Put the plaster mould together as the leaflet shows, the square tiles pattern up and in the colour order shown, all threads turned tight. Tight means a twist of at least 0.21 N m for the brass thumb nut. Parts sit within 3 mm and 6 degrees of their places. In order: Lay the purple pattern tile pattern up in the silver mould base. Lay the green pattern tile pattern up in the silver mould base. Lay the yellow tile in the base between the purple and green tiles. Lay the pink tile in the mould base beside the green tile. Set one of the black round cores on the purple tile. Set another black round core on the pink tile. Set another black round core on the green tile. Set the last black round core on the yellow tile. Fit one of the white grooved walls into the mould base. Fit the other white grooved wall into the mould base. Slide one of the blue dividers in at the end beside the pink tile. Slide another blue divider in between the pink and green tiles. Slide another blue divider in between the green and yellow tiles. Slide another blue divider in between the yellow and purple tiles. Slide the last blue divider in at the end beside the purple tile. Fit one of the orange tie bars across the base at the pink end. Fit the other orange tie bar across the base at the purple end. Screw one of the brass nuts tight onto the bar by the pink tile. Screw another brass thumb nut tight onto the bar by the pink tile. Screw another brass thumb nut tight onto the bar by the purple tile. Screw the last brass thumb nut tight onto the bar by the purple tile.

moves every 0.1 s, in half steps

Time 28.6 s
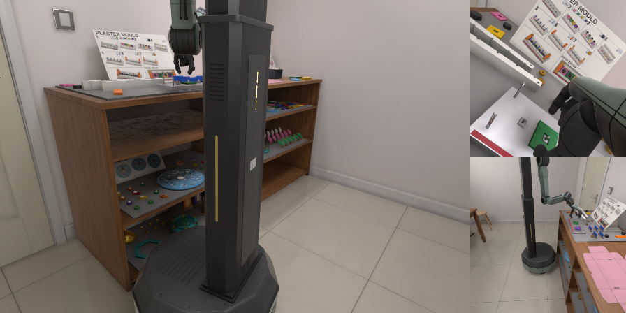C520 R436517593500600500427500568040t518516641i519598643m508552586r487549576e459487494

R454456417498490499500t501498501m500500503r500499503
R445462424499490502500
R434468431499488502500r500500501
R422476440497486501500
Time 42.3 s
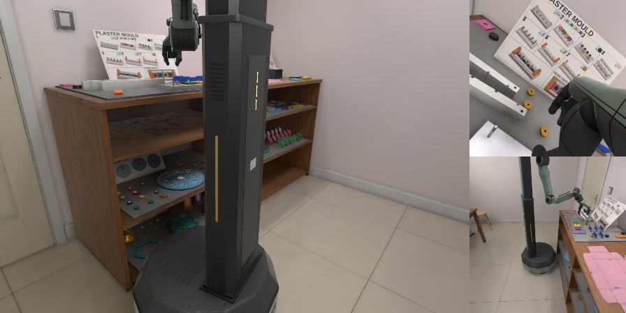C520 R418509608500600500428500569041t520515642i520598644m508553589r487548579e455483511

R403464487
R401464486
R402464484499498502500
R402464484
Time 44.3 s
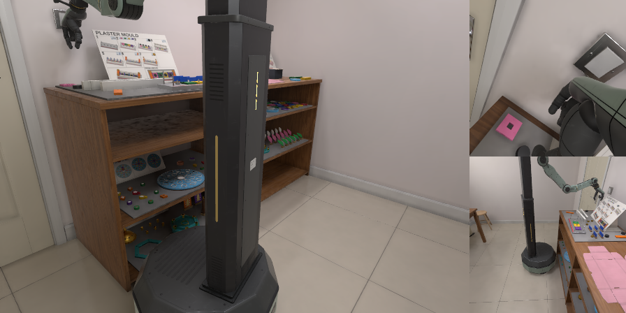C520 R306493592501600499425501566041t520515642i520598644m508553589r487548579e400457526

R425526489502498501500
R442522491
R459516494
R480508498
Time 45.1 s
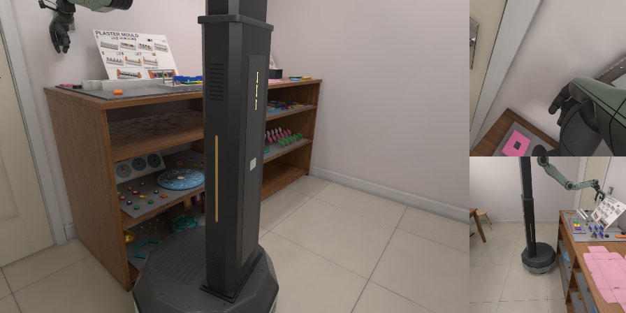C520 R294498590500600500424500565041t520515642i520598644m508553589r487548579e392449526

R500508500e500508500
R500522500e500522500
R500536500e500536500
R499546502e500542500
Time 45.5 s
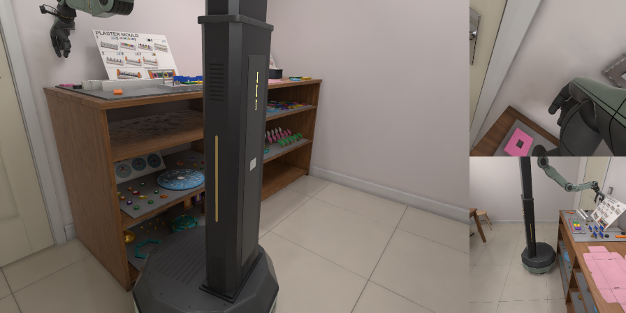C520 R294504590500600500424500565041t520515642i520598644m508553589r487548579e392453526

R499552502e500542500
R500546500e500542500
R501542498e500542500
R501538498e500540500
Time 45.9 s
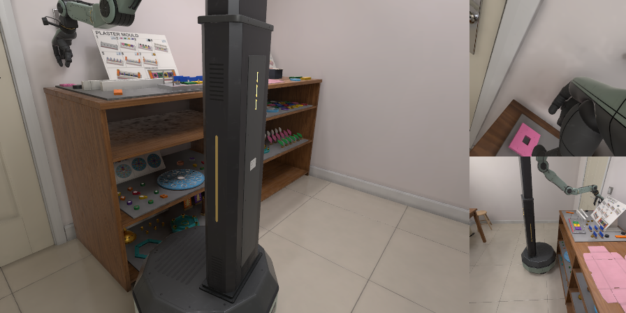C520 R294514590500600500424500565041t520515642i520598644m508553589r487548579e392463526

R500538500e500538500
R500536500e500538500
R500538500e500538500
R500534500e500538500
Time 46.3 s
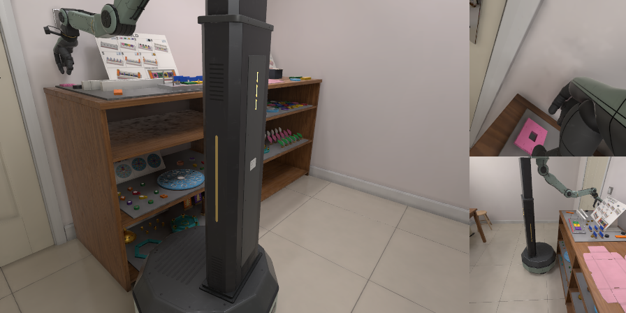C520 R294523590500600500424500565041t520515642i520598644m508553589r487548579e392471526

R500522500e499536502
R500508500
hold
hold
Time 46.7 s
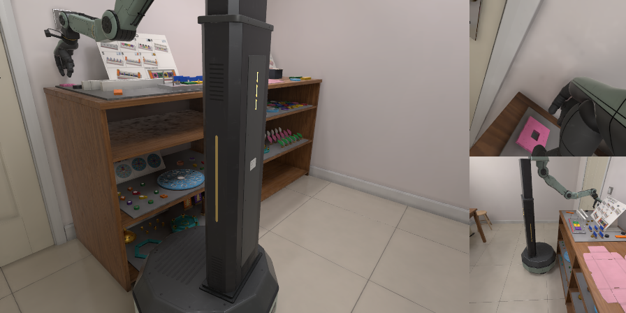C520 R294525590500600500424500565041t520515642i520598644m508553589r487548579e391476526

hold
hold
R502510501
R502520501
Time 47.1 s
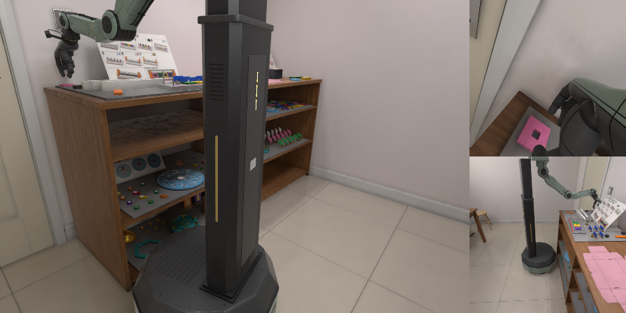C520 R294526590500600500424500565041t520515642i520598644m508553589r487548579e392476526

R503528502500498500500
R503532502
R502532501
R501528498
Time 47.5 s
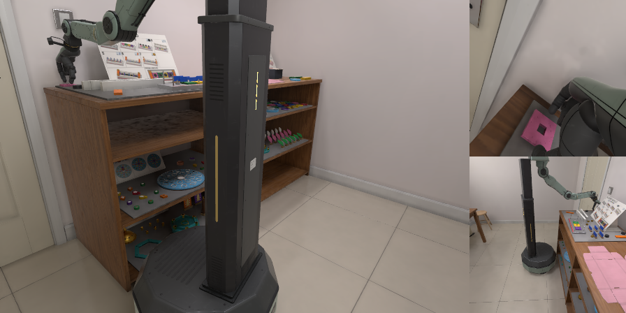C520 R295533591500600500423500564041t520515642i520598644m508553589r487548579e392476527

R500520500
R500514500
hold
hold
hold
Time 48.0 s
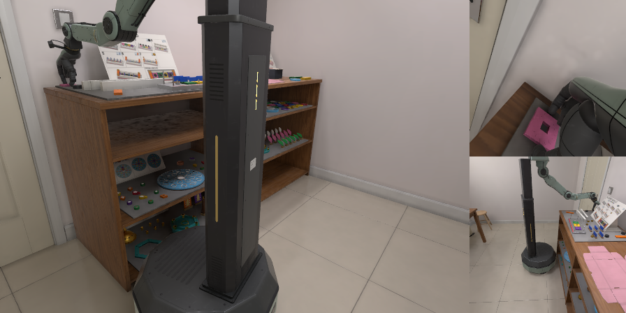C520 R295535591500600500423500564041t520515642i520598644m508553589r487548579e392477526

R500506500t501504494i501497494
R500510500t501505492i501495492
R501510498t501505492i501496492
R500506500t501504492i501496492
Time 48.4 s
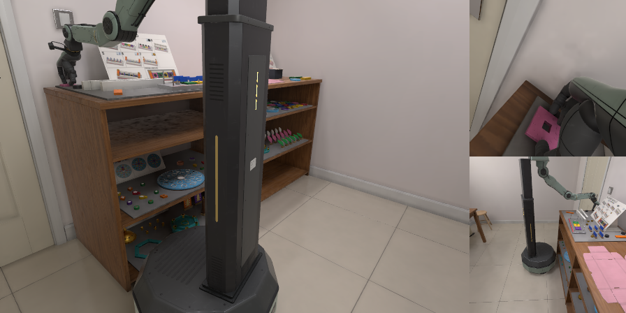C520 R295537590500600500423500564033t521520633i521592635m508553589r487548579e392477526

R500504500t501504495i501496495
R500502500t500501502i500499501
R500502500t499503503i500496502m500500498r500500498
Ri500495501m500500496r500500497
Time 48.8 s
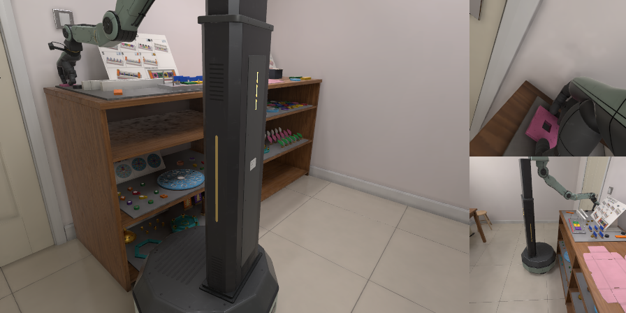C520 R295537591500600500423500564031t521522633i521591634m508553588r487548578e392477526

Rt500504498i500496498r500500497
Ri501496498m500500497r500501497
hold
Rm500500498
hold
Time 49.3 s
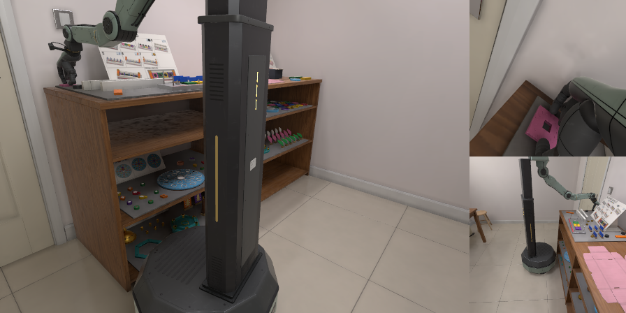C520 R295537591500600500423500564031t521521632i522591632m508553583r487549575e392477526

Rt500506499i500494499m500500498r500500498
R500500500
Rt501507499i501493499m500500497r500501497
Rt501508498i501492498
hold
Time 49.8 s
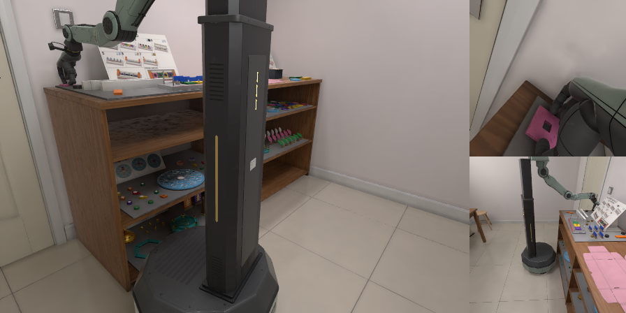C520 R295537591500600500423500564031t521521632i521591633m508553580r487550571e392477526

Rt500510498i501491498m500500498r500500498
hold
Rt500511497i501490497m500501498r500501498
R500498500
R500488500t501512497i502489497m500501498r500501498
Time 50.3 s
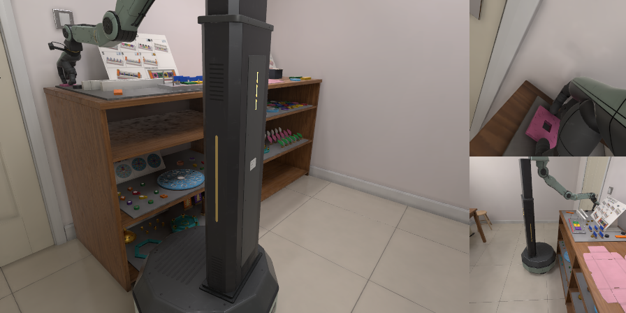C520 R295537591500600500423500564032t521522632i521591633m508554578r486551569e392477526

R503474499
R508458498
R517450494
R538458487
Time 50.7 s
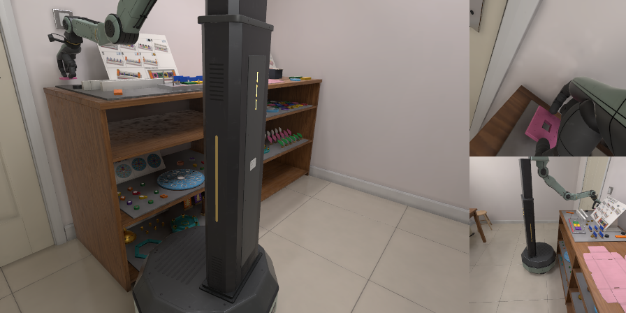C520 R298527590499600500423499564032t521522632i522591633m508554576r486552567e394479526

R555472481500500500500
R567478477
R575478475500500500500
R582480472500502500500
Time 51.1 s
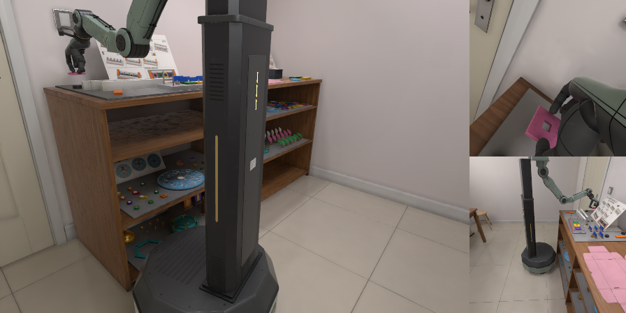C520 R313522584498600501424498565032t521522632i522591633m508554576r486552567e405491520

R589480471
R595480473498500499500
R599478477500500500500
R601478483500502500500
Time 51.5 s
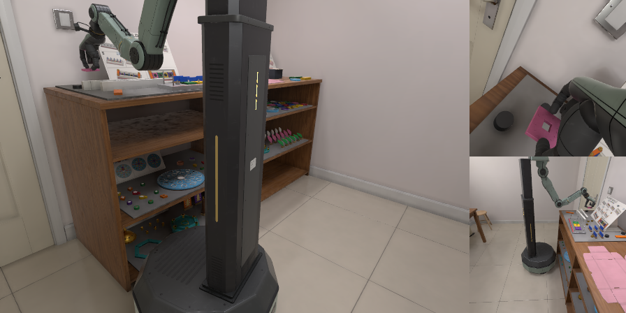C520 R334517579496600503424496565032t521522632i522591633m508554576r486552567e419501514

R600478487498502499500
R602478493
R602478500498502499500
R601476506
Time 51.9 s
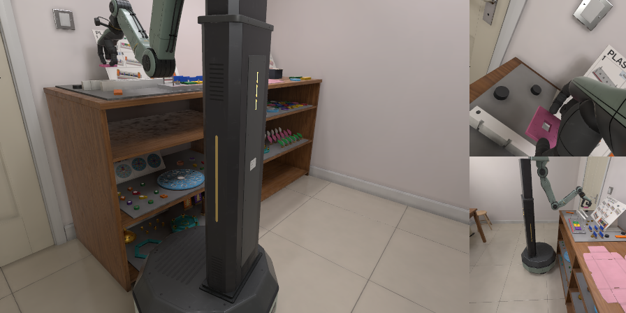C520 R356512578495600503426495567032t521522632i522591633m508554576r486552567e431507510

R601476511
R600478512499502497500
R599478517
R599476521
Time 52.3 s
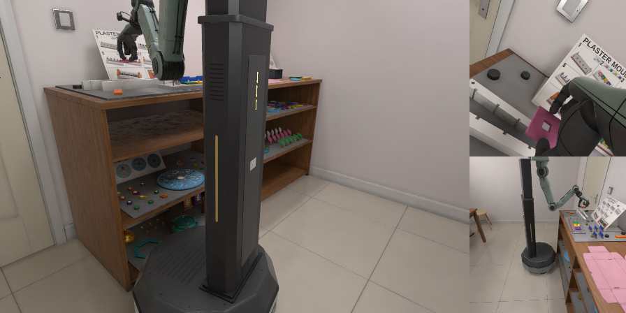C520 R378507581496600503426495567032t521522632i522591633m508554576r486552567e440509509

R600476524499502497500
R599480526
R599486526
R601492525499502497500
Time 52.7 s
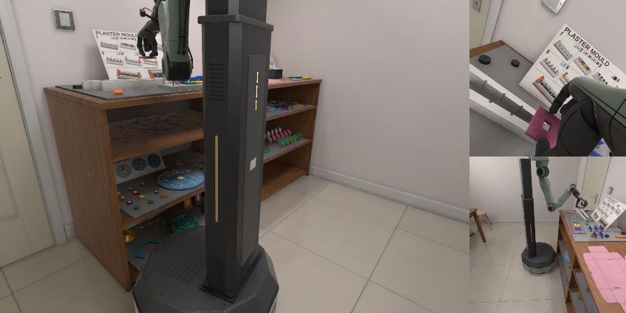C520 R400503586496600503427495568032t521522632i522591633m508554576r486552567e447510511

R601504525498504496500
R598518523
R590538516498502496500
R581554513498504496500
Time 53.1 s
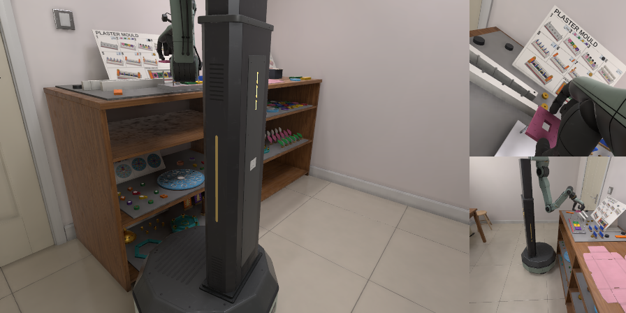C520 R421508590497600501428497570032t521522632i522591633m508554576r486552567e454511510

R560564508498504496500
R540566503499502495500
R522556499
R511542497499502497500
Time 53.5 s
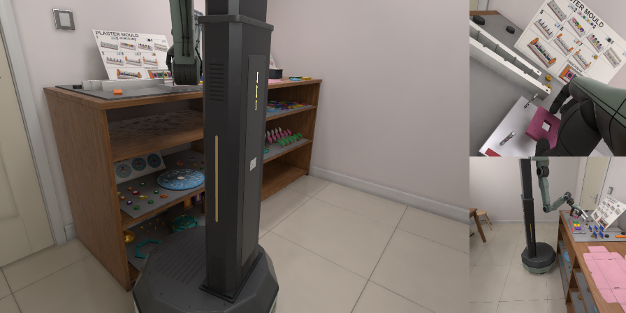C520 R429522590500600500429500571032t521522632i522591633m508554576r486552567e457513502

R505524499
hold
hold
hold
R499502502500498500500
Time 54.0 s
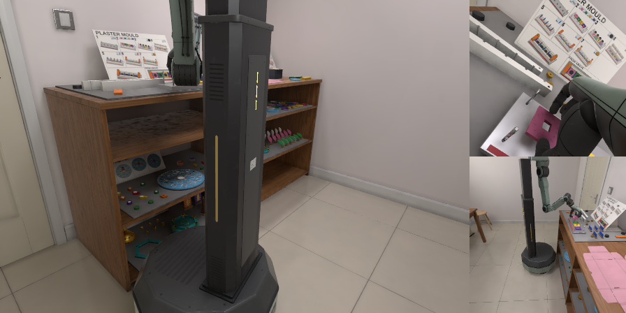C520 R430524590500600500430500571032t521522632i522591633m508554576r486552567e457513500

R499504502500496500500
R501510503
R500516500
R500518500
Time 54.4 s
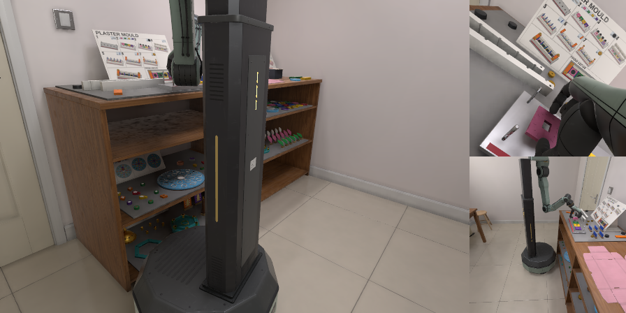C520 R430526591500600500429500570032t521522632i522591633m508554576r486552567e458513500

R500518500
R500518500
R500516500
R500514500
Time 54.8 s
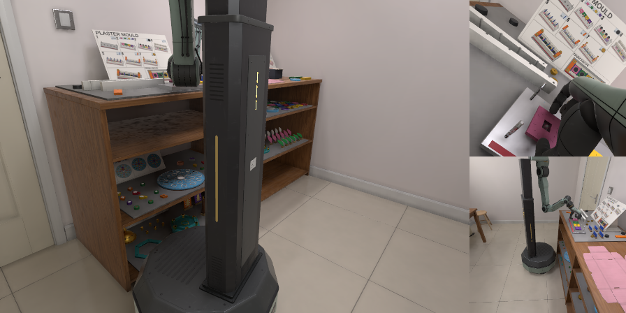C520 R430530591500600500428500570032t521522632i522591633m508554576r486552567e458513498

R500512500
R500510500
R500508500
hold
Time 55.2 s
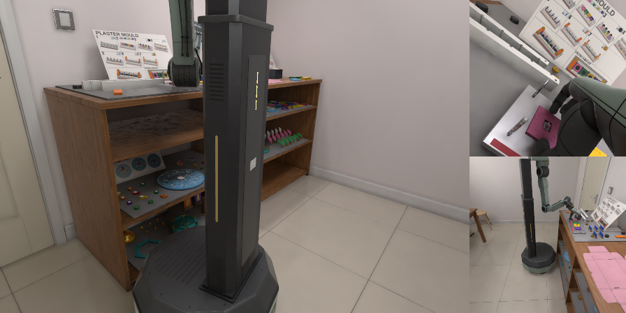C520 R430532591500600500429500570032t521522632i522591633m508554576r486552567e458514497

hold
hold
Rt500506499i500494499
R500496500t500499500i500499500
R500494500t500499501i500501501
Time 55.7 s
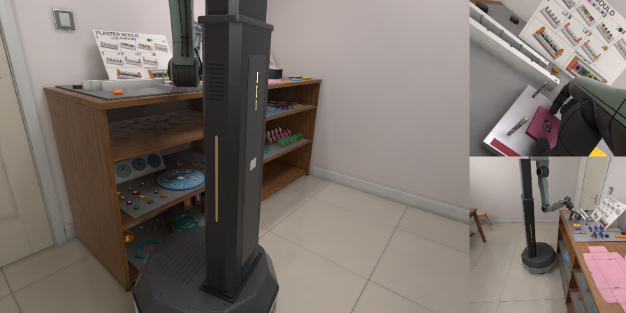C520 R430532591500600500429500570032t521521632i522591633m508554576r486552567e458514497

R500490500t499499502i500501502
R500486500t499498504i499502504m500500501r500499501
R500482500t498496506i498504506m500499506r500498506
R500476500t498497505m500500507
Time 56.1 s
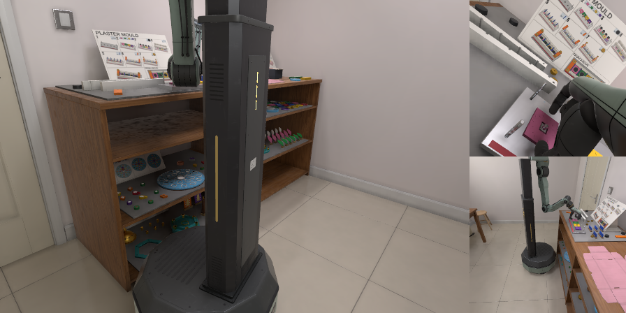C520 R430529591500600500429500570036t520518636i521594638m508554578r487550570e458513498

R498468499m500500507r500499507
R500464500m500499506r500499506
R500468500t501500500m500499505r500499505
R500482500m500499504
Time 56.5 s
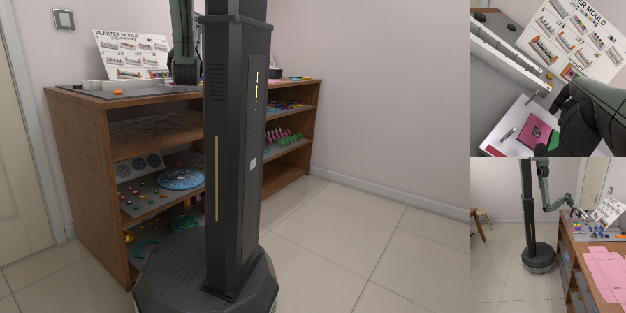C520 R430522591500600500429500570038t519517639i520596640m508553587r487549578e458513502

R500494500r500500502
Rr500500501
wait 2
Rt500497502i501504504m500500505
Rt501489507i503514509m499502524
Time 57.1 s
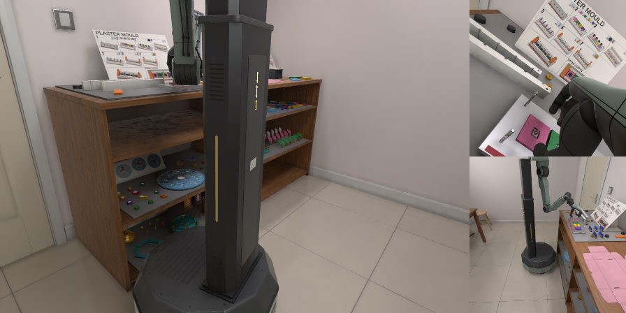C520 R430521591500600500429500570039t520516639i520597641m508552591r487548580e457513502

Rt500479509i504519509m498526548
Rt497478506i508521505m500564551
Rt497483501i507510501m501561531
Rt501493500i506504501m502544509
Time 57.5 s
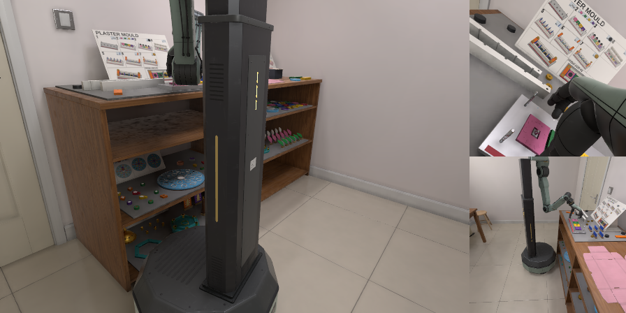C520 R430521591500600500429500570104t518491648i528622650m507607650r487548580e457513502

Rt502496499i503504499m501519500
hold
R497498501t500502500i500497500m500498499
R482488503t500506501i500492501m500492500
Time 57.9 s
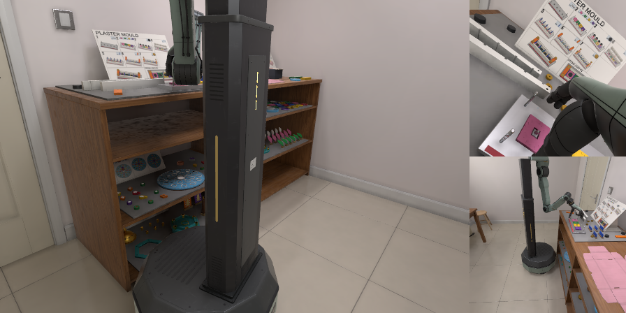C520 R430521591500600500429500570115t520488647i531623649m508624650r487548580e457513503

R462478505t500509501i500490501m500490500
R442468508t500510501i500490500m500490500
R427462510t500510500i500490500m500489500
R416456513t500509500i500490500m500489500
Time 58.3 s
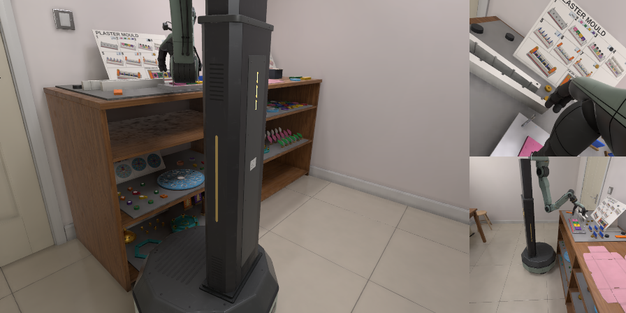C520 R418514592501600500429500570090t520500649i530609650m508611650r487548580e454511509

R410452512t500509500i500490500m500489500
R404452509t500510500i500489500m500490500
R403454508t500511500i500489500m500490500
R402458505t500510500i500495500m500495500
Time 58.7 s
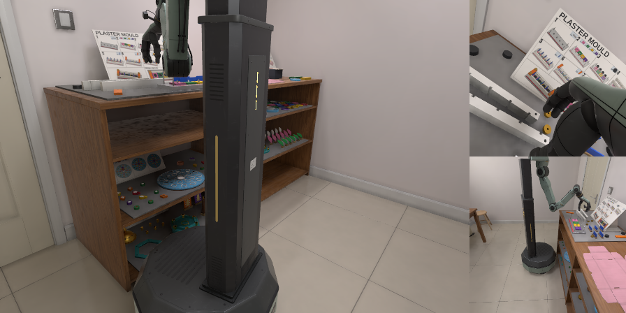C520 R397504595501600500429501570064t520513649i530595650m508597650r487548580e444506520

R403462503502502501500t500503500i500496500m500495500
R402466500t500502500
R399470498t500503500
R397476493t500504500i500498500m500499500r500500499
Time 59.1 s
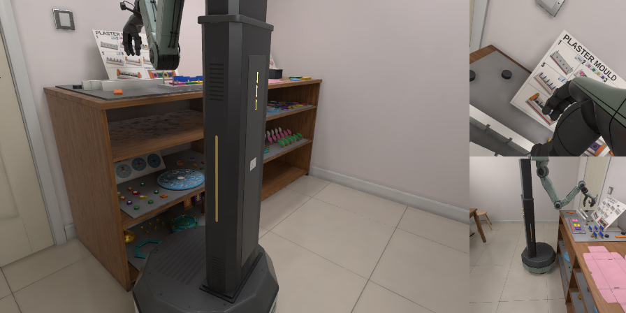C520 R375496595501600500429501571055t520518649i530592650m508592650r487548580e431500526

R397484486t500501500i501500500r500500501
R399498478t500501500i500499500r500500501
R401510472i500501500
R406524463501502503500
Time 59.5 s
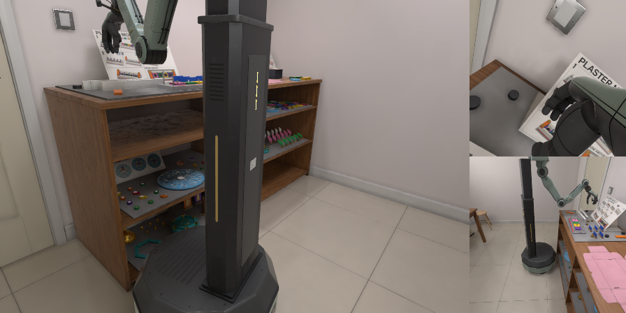C520 R352496591501600500429501571052t520520649i531591650m508592650r487548580e419496526

R412536457r500500499
R419548452
R427556447
R435562445
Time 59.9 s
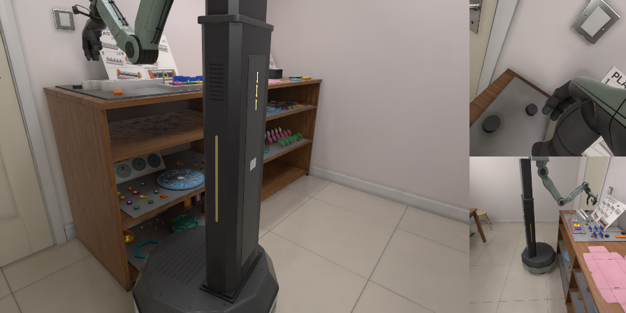C520 R333505581501600500430501571052t520520649i531592650m508592650r487548579e413496518

R441564447
R451564450
R461558456
R472544465
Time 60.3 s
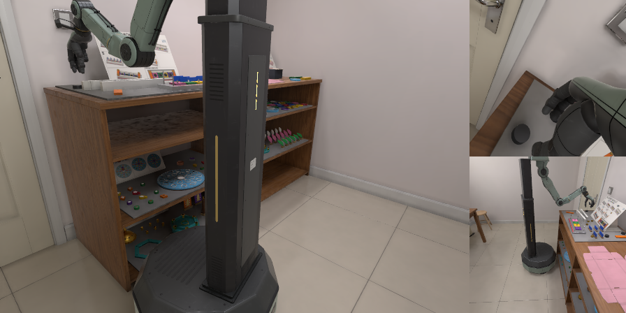C520 R322518570501600500430500571052t520520649i531592650m508592650r487548579e411499511

R482530475
R491516488
hold
hold
